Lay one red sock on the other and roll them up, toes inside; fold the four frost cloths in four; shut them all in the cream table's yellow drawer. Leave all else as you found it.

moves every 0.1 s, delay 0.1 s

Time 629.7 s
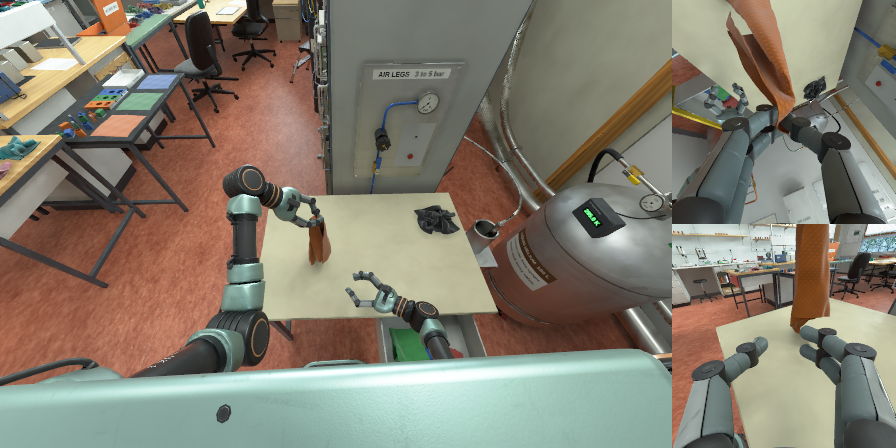C555 R513689314415518550551500586035t500473645i512525646m488525646e564630222 L484637345564576516525461589000t500505645i512498647m488499647e451622262 E497555

hold
hold
hold
hold
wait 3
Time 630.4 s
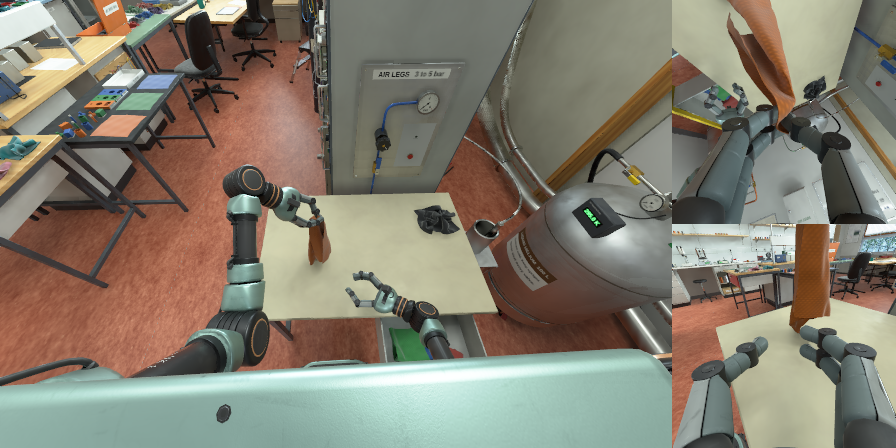C555 R513689314415518550551500586035t500473645i512525646m488525646e564630222 L484637345564576516525461589000t500505645i512498647m488499647e451622262 E497555

hold
R499498501504500499500t500493500i500507500m500507500 L499498498500501500500
R498496502509500497500t500485500i500515500m500516500 L499496498501501500500
R497494504514500496500t500477500i500523500m500523500 L499494497501501499500
R496493504516501495500t500479500i500522500m500522500 L499492496501501499500
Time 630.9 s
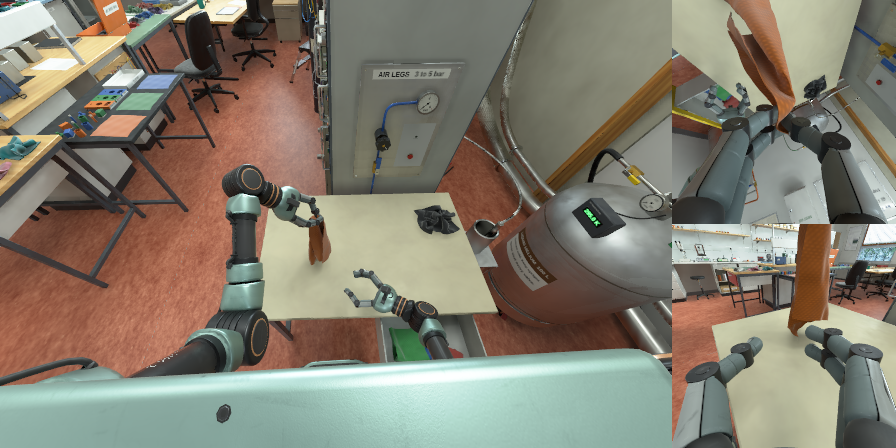C555 R513688315416516551551491586054t500464646i512535647m488535647e563630222 L484636345564575515525460588000t500505645i512498647m488499647e451622262 E497555

R496493505518501494500 L499492496501501500500
R496492505518501493500 L499492497502501500500
R496492506518500493500 L499492497
R496492506518500494500 L499492496501501499500
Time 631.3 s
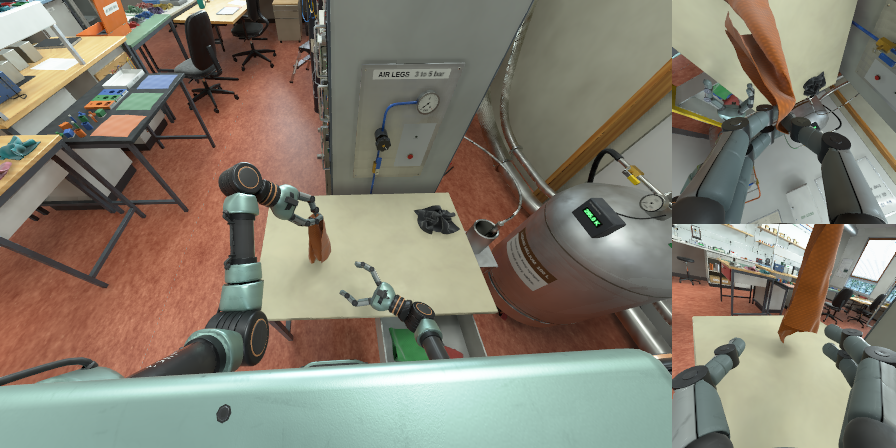C555 R511685317417510555550466580088t500447646i512552647m488553647e562630222 L484633344565575516526459587000t500505645i512498647m488499647e451622262 E497555

R497493506518500494500 L500492496501501499500
R497493505518501494500 L500492497502501499500
R496493505517501494500 L499492497
R496493505518501494500 L499492496501501500500
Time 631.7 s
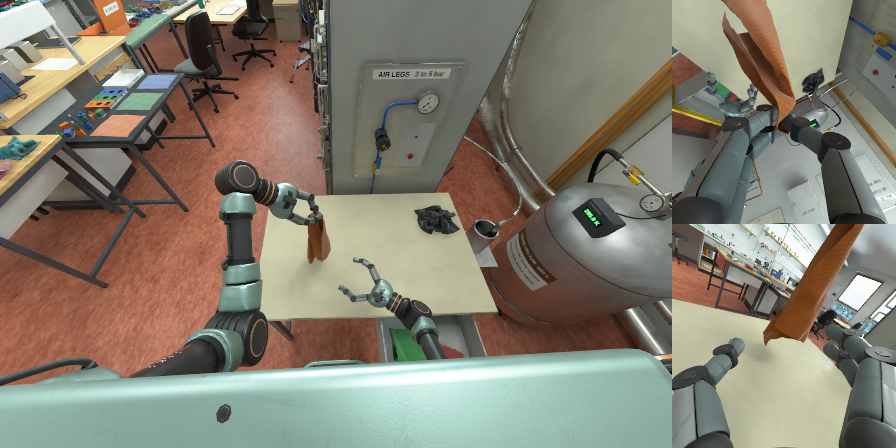C555 R510683320418503557546443568089t500446646i512553647m488553647e560630224 L484630343566573516527457586000t500505645i512498647m488499647e450622262 E497555

R496493505518500494500 L499492496501502500500
R497493505518500494500 L499492497502502499500
R497493505517500494500 L499492497
R497493506518501494500 L499492496501501499500
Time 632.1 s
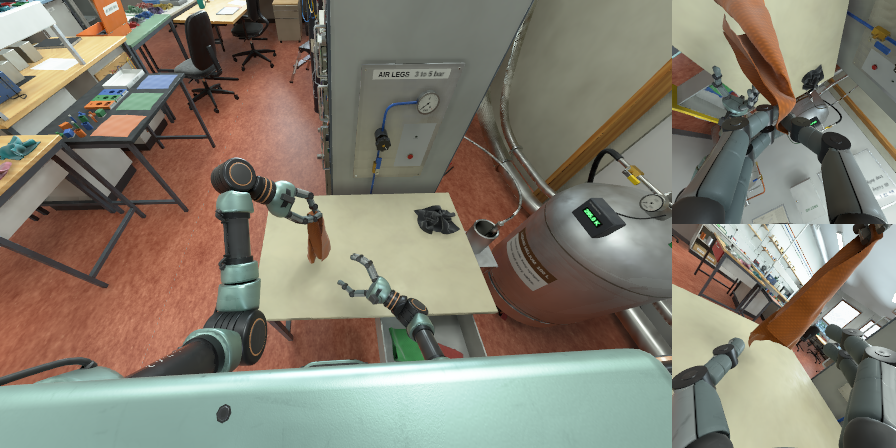C555 R508680322418495558541424551089t500446646i512553647m488553647e559631228 L483627342567573516528455585000t500505645i512498647m488499647e450622262 E497555

R496492505518501494500 L500492496501501499500
R497492506518501493500 L499492496
R497493505517500493500 L500492496502501500500
R497493506518500494500 L500492497502501500500
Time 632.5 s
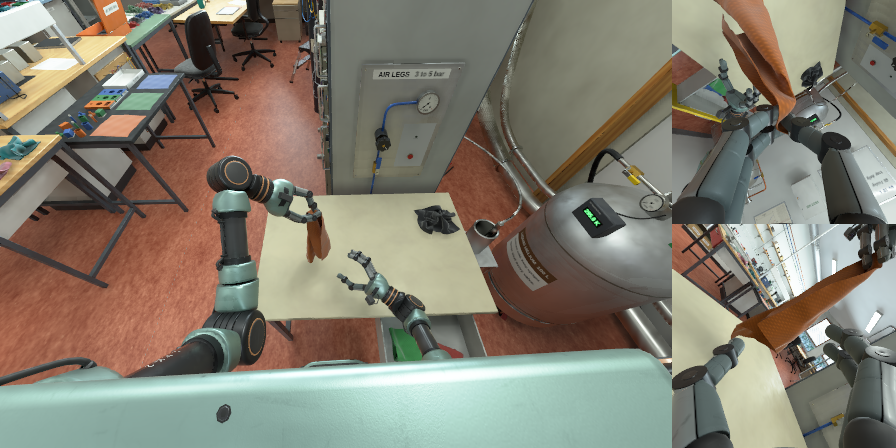C555 R507677325418488556534411530089t500446646i512553647m488553647e558631232 L483624341567572516529454584000t500505645i512498647m488499647e449622262 E497555

R496493506518500494500 L500492497502501499500
R496493506518501494500 L499492497501501499500
R496493505518501494500 L499492496501501499500
R497492505517500494500 L499492496501502499500
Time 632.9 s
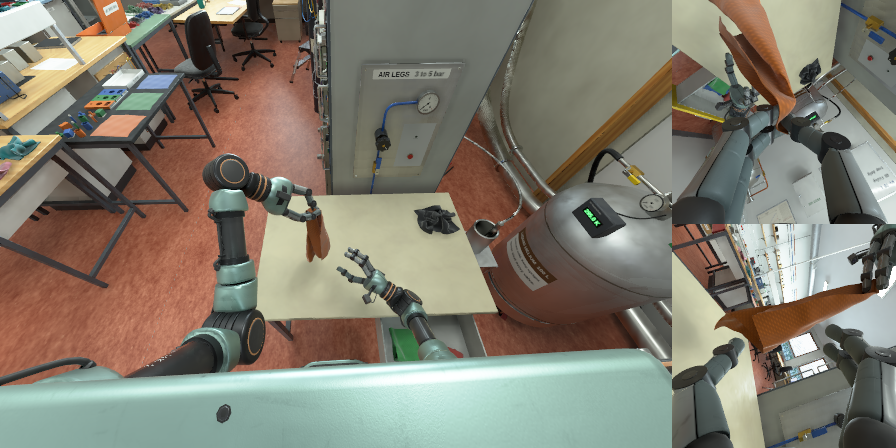C555 R506674328417481553526404506089t500446646i512553647m488553647e557631238 L483622340568571517529452583000t500505645i512498647m488499647e449622263 E497555

R498494504513500495500 L500494496
R498495503510500496500 L500495498501501500500
L500497498
hold
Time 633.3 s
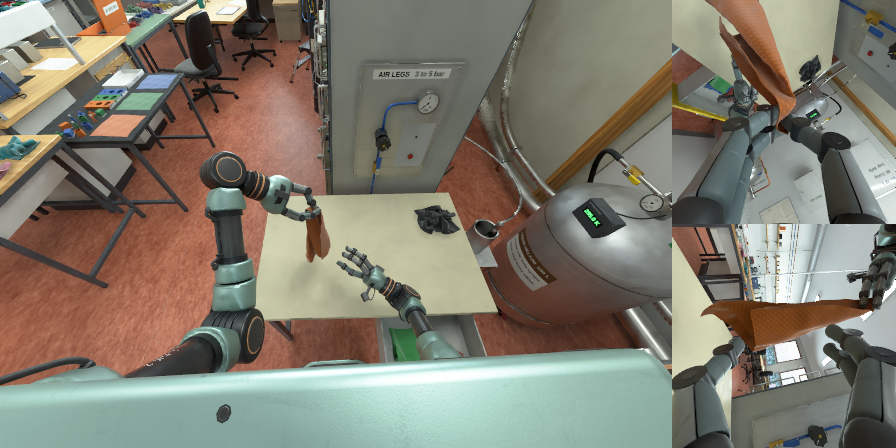C555 R505672329416477549519403488089t500446646i512553647m488553647e557630243 L483619339569570517530451582000t500505645i512498647m488499647e449622263 E497555

hold
hold
hold
hold
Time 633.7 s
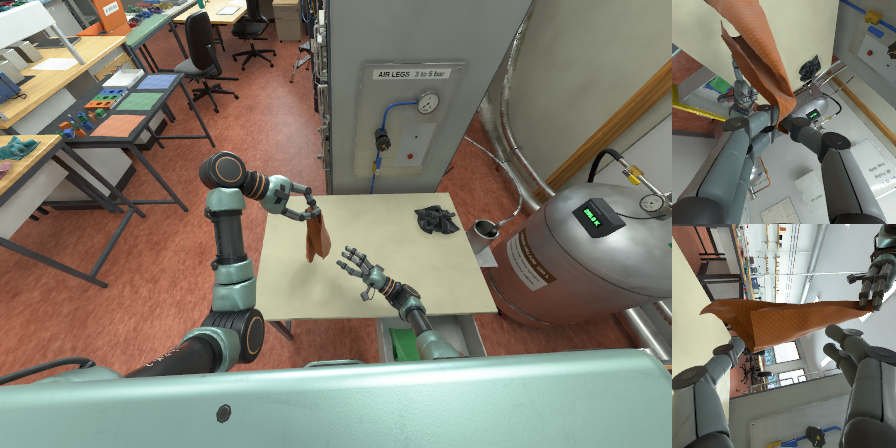C555 R505672329416477549519403488089t500446646i512553647m488553647e557630243 L483619339569570517531451581000t500505645i512498646m488499647e449622263 E497555

hold
hold
hold
hold
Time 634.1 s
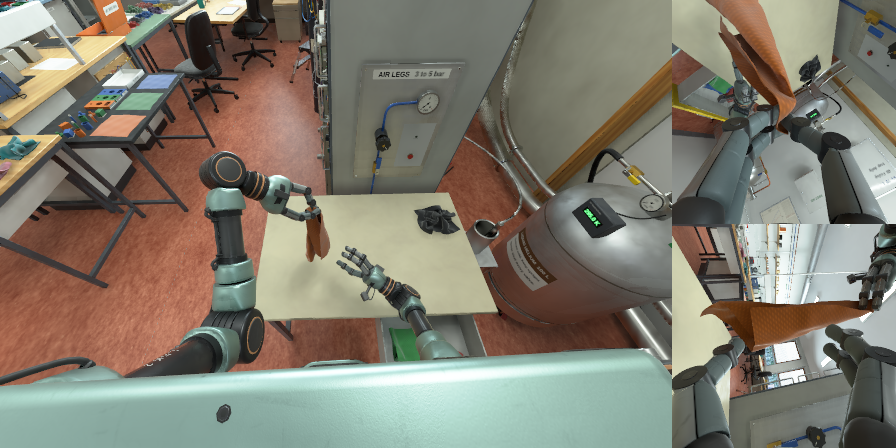C555 R505672329416478549519403489089t500446646i512553647m488553647e557630243 L483619339569570517531451581000t500505645i512498646m488499647e449622263 E497555

hold
hold
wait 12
R507499497497502498500t500509500i500492500m500493500 L500499497
R515499495493503496500t500513500i500488500m500488500 L500500496
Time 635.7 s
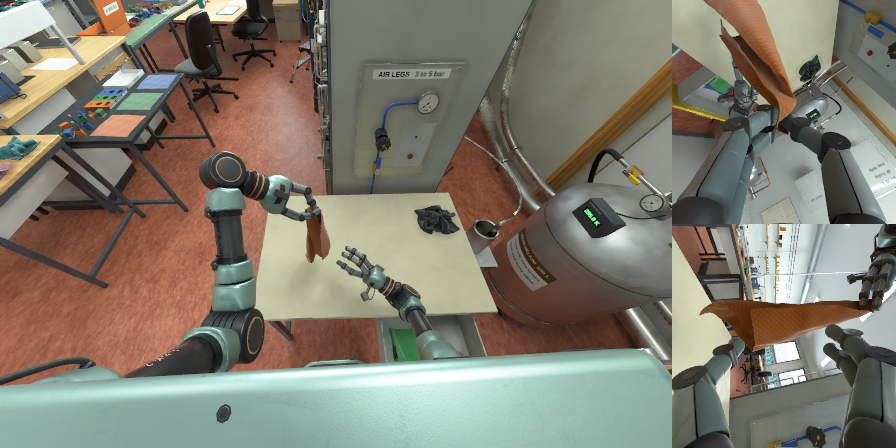C555 R505672329416478549519403489089t500446646i512553647m488553647e557630243 L483619339569570517531451581000t500505645i512498646m488499647e449622263 E497555

R523498492489505493500i500488500m500488500 L500500493
R526497491487506492500t500499500i500499500m500499500 L501501491
R527497491485507491500t500506500i500494500m500495500 L501502490500500499500
R525497494485507491500t500499500i500497500m500497500 L501502490
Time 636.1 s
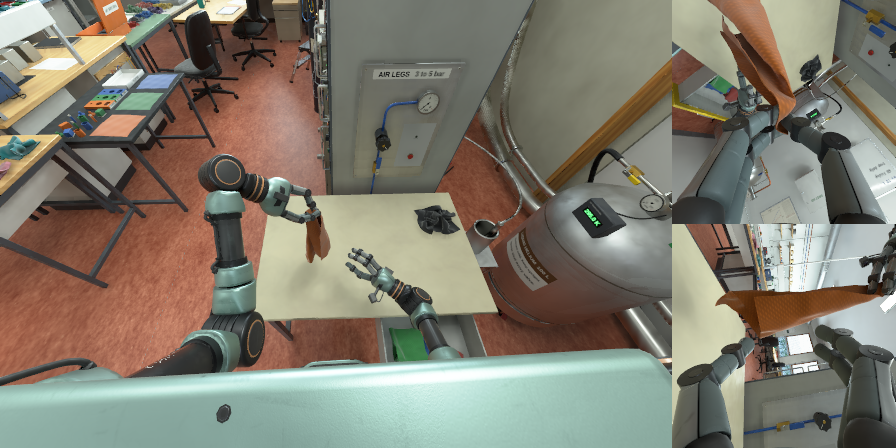C555 R513672327418492556511401501068t500457646i512542647m488542647e562631229 L483620337569570517530451581000t500505645i512498646m488499647e449623261 E497555

R522497497486507491500t500501500 L500502490
R519498498486507492500t500505500i500496500m500496500 L500502490499501499500
R518498499485507491500t500514498i500490499m500491499 L500502489
R516497499485506491500t500503500i500498500m500497500 L500502488499501499500
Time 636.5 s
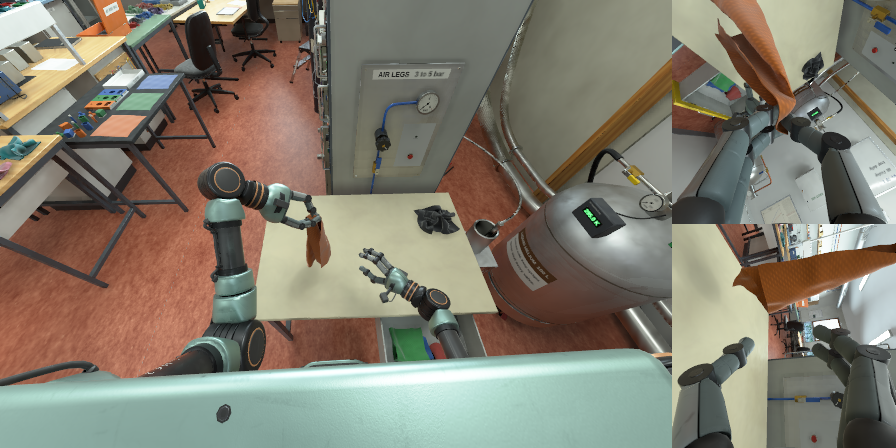C555 R522672326424515563499402522063t500459646i512539647m488539647e569628218 L483621334570570516530451582000t500505645i512498647m488499647e449624258 E497555

R516497500485507491500t500496500i500503500m500502500 L500503487
R516498499485507492500 L500502488
R516498500486507492500 L500503487499501499500
R516498500485507491500t500499500 L500503487
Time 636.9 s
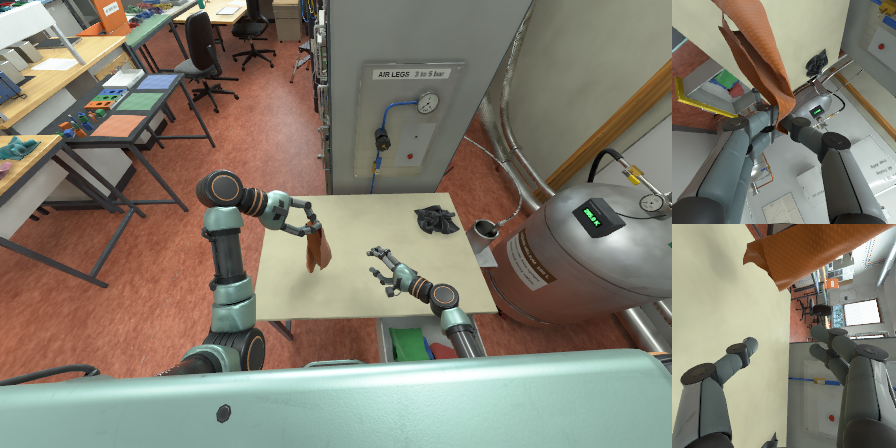C555 R529672327433538564490410542059t500461645i512537646m488537647e573627213 L483622329571569515530451582000t500505645i512498647m488499647e450626254 E497555

R515498500485507491500 L500503487
R515498500485507491500 L500503486500500498500
R514499500485507491500 L501503485
R514499501485507491500 L500503485499501499500
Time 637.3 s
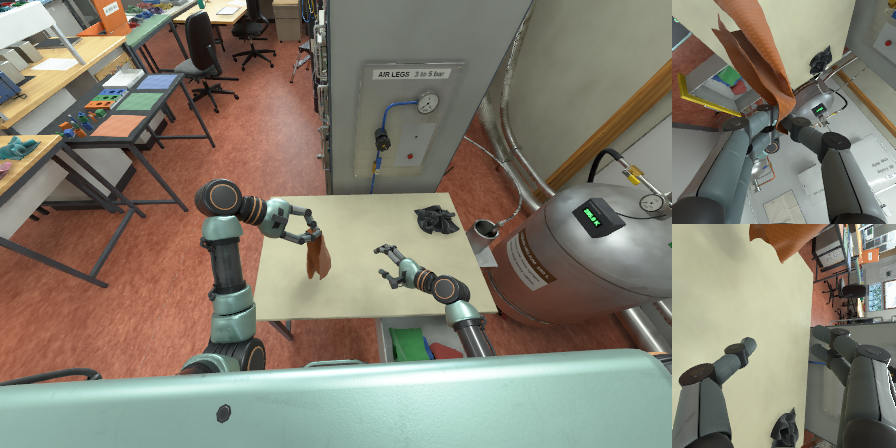C555 R536672327445558560484422561061t500460645i512539646m488538647e576626213 L484624324572568514530451582000t500505645i512498647m488499647e450627250 E497555

R513498501485507491500 L500503485499501499500
R513498501485507491500 L500504485499501499500
R512499501485507491500 L501504484
R511499501485507491500 L501503483500501499500
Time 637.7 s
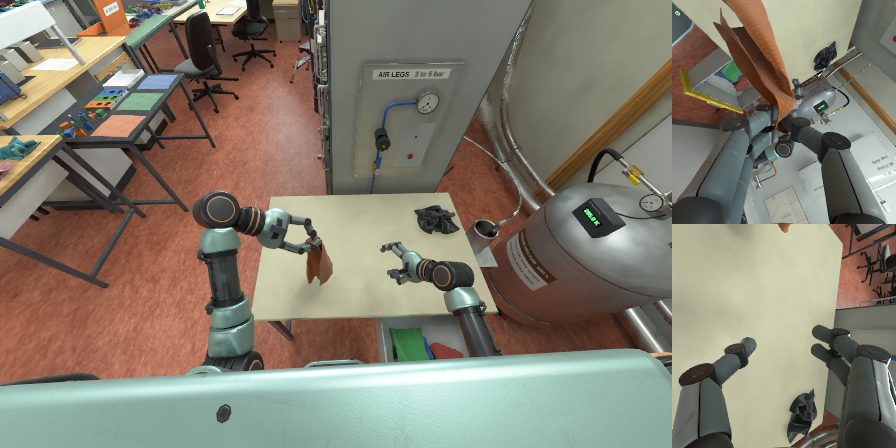C555 R542672327459576551482439577061t500460645i512539646m488538646e575627219 L484626319573567512530452582000t500505645i512498647m488499647e450628244 E497555

R509499501485506491500 L500504482499501499500
R509498501485506490500 L500505482499501499500
R508499502485507490500 L500504482499501499500
R507499502485507491500 L500504482
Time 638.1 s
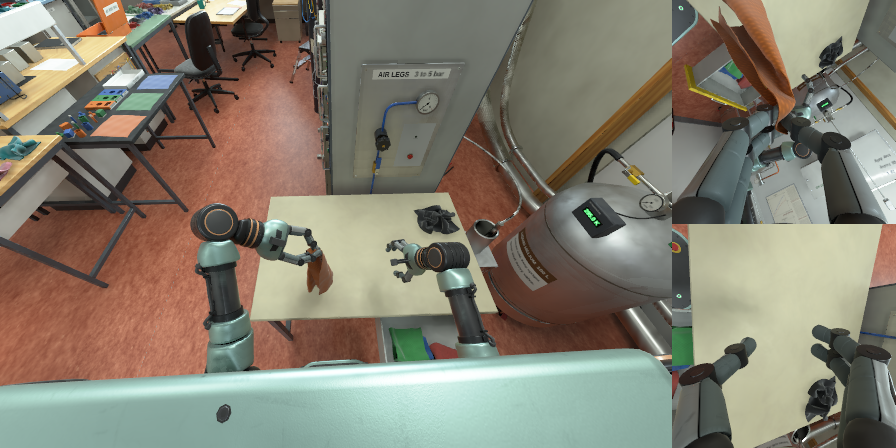C555 R547672328474589536483459590061t500460645i512539646m488538646e570630228 L484628312574566511531452582000t500505645i512498647m488499647e451629238 E497555

R505500502485506491500 L501505481499501498500
R505500502485506491500 L501505481
R503499502485507491500 L501504481
R502499502486507491500 L501504481500500499500
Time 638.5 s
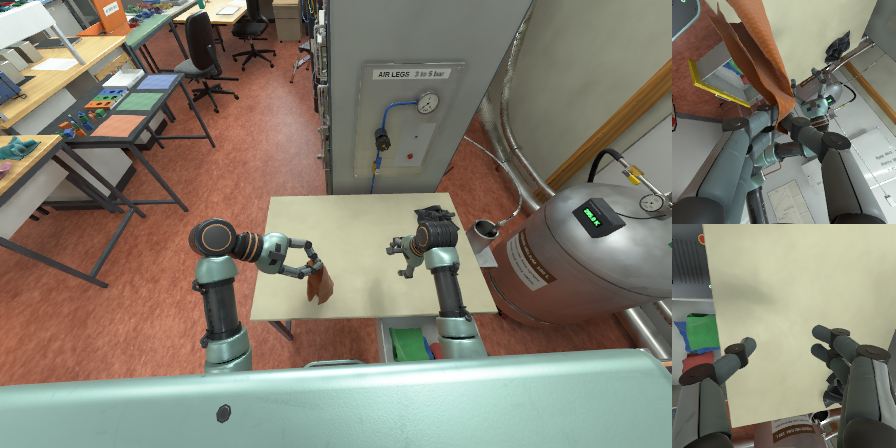C555 R550673328488598518488481597061t500460645i512539646m488538646e562631240 L485630305575565510530453583000t500505645i512498647m488499647e452630230 E497555

R501499501488505493500 L501504483
R501500500492503495500 L500503488499501499500
R500499500496502497500 L500501493
hold
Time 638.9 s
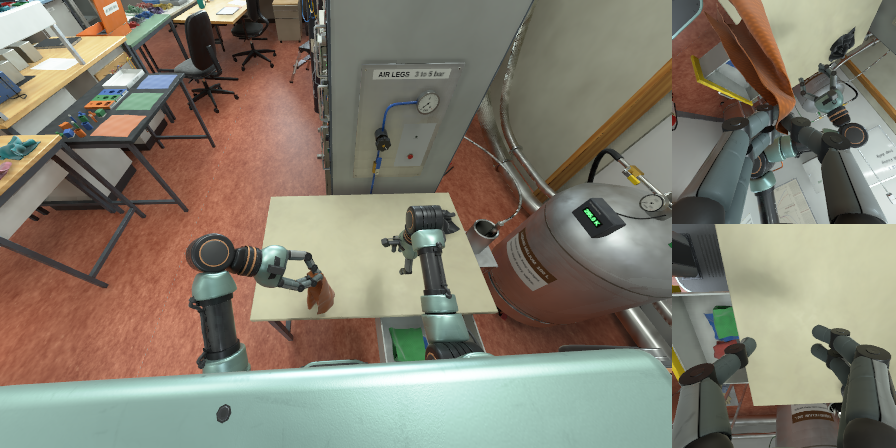C555 R551673329499600502495498600061t500460645i512539646m488538646e556629250 L485632298576564509530453583000t500505645i512498647m488499647e453630223 E497555

R500499499500500500500
hold
hold
hold
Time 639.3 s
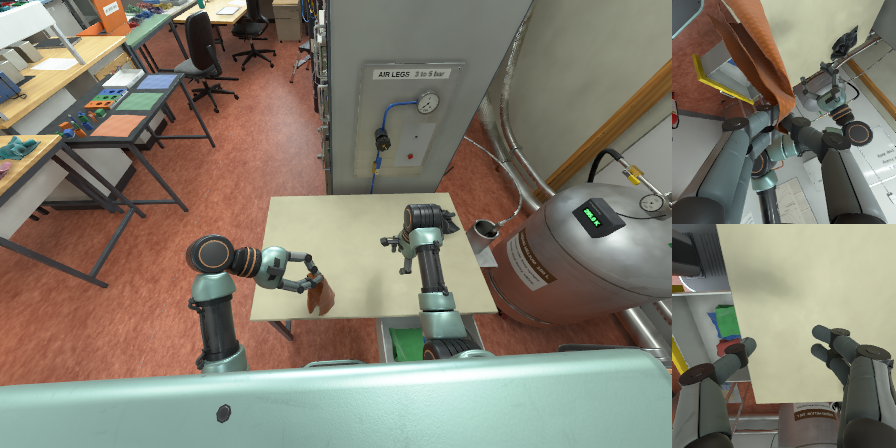C555 R551673329500600500495500600061t500460645i512539646m488538646e555629250 L485632298576564508530453583000t500505645i512498647m488499647e452630222 E497555

hold
hold
hold
hold
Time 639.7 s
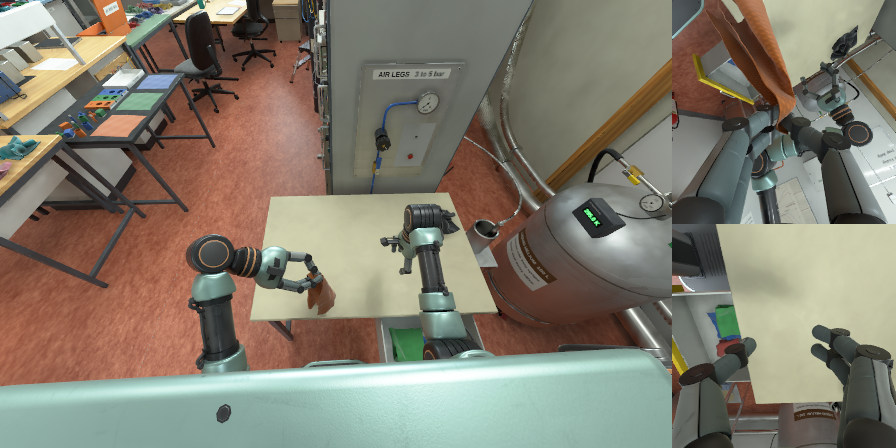C555 R551673329500600501495499600061t500460645i512539646m488538646e555629250 L485632298576564508530453583000t500505645i512498647m488499647e452630223 E497555

hold
hold
hold
hold
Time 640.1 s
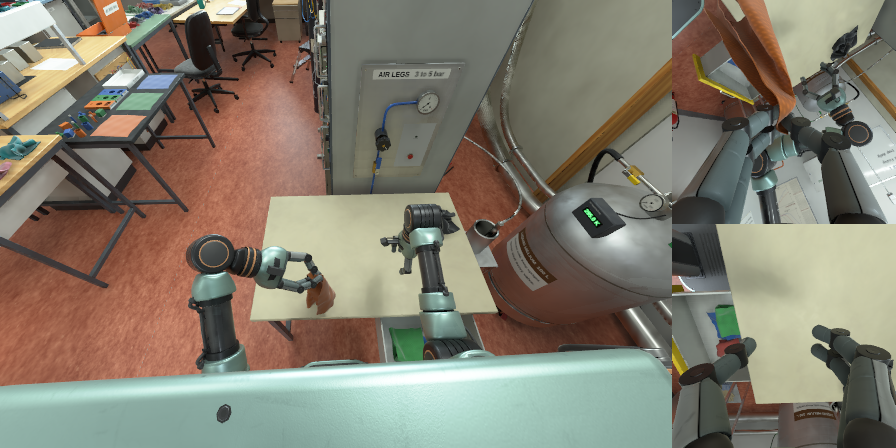C555 R551673329500600501495499600061t500460645i512539646m488538646e555629250 L485632298576564508530453583000t500505645i512498647m488499647e452630223 E497555

hold
L500510503499498500500
L500521507497497500500
L499532512495496500500
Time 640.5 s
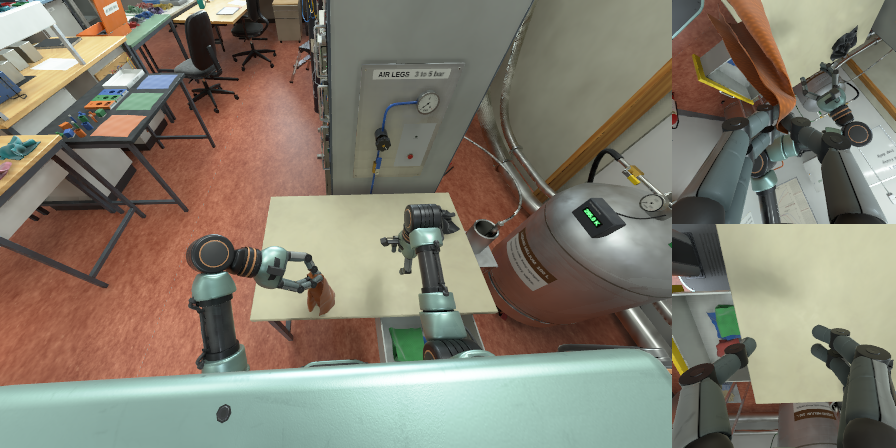C555 R551673329500600501495499600061t500460645i512539646m488538646e555629250 L485633299576564509530453583000t500505645i512498647m488499647e452630222 E497555

L499538517494495499500
L499540519494494499500
L499541521494493499500
L499538521495492500500
